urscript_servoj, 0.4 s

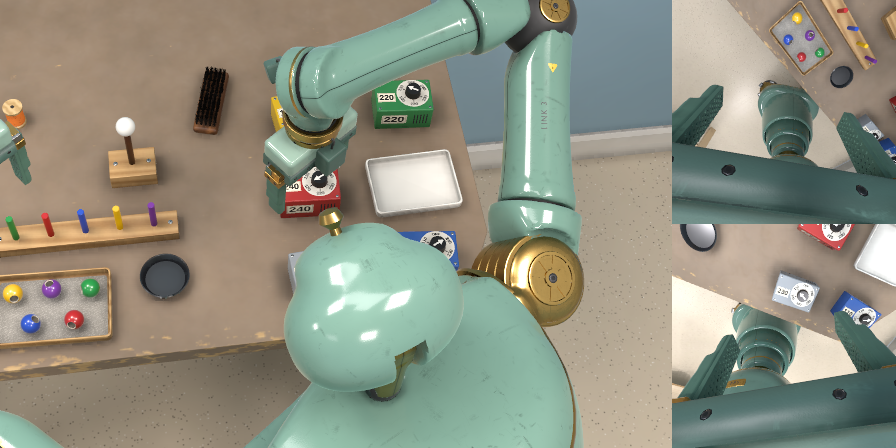R joints 128 49 -95 126 150 -113 113, 375 -189 279, 3 0 -100, 0 -100 0, 92. L joints 128 21 -96 63 163 -135 95, 554 151 386, 0 0 -100, 0 -100 0, 110. Torso joints 298. Camera -129 352 1472, 32 -38 -87, -70 -71 6
servoj([2.2257, 0.8633, -1.6651, 2.1960, 2.6209, -1.9718, 1.9721]) # right
rq_move(42) # right
servoj([2.2364, 0.3588, -1.6689, 1.1040, 2.8483, -2.3605, 1.6611]) # left
rq_move(0) # left
set_torso([0.298])

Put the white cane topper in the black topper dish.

servoj([2.0844, 0.7216, -1.6612, 1.9047, 2.4326, -1.9529, 1.8118]) # right
rq_move(67) # right
servoj([2.2365, 0.3587, -1.6692, 1.1038, 2.8494, -2.3607, 1.6614]) # left
